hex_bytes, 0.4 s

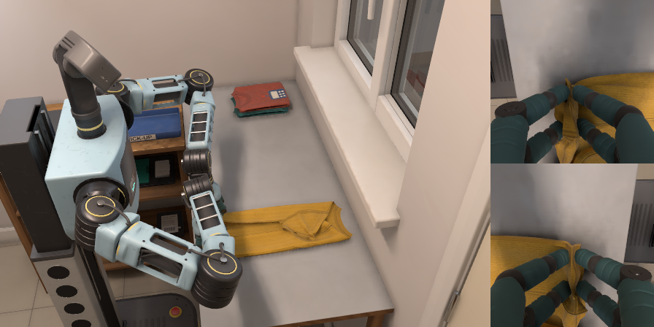R -123 1084 923, 11 99 2, -98 11 -14, 2, tips 18 -9 130, 19 9 130, -19 11 131, -19 -7 131. L -135 1084 1041, 10 99 1, 99 -10 14, 0, tips 19 6 131, 19 -10 132, -19 -9 130, -19 9 130. Base. Camera 1119, -2 65 76, 100 3 0

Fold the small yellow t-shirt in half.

80970263B840805800FFF8008008008008008008008008008008008007FA8FD6387AF80E7E7FFF800800800800800800800800800800800800800800800
